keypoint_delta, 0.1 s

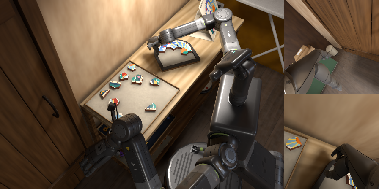R 51 1167 1138, 1 100 0, -56 1 83, 36, tips 15 12 124, 15 82 126, 6 44 74, -10 40 66, -22 39 60. L -156 876 338, 0 100 0, 93 0 36, 96, tips 15 12 123, 21 -106 124, 4 -106 125, -13 -107 122, -28 -104 102. Base. Camera 1240, -1 82 57, 100 1 0

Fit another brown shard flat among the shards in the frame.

R450503471509501518485500480t500500500i500500500m500500500l500500500 L500500500 B500500500
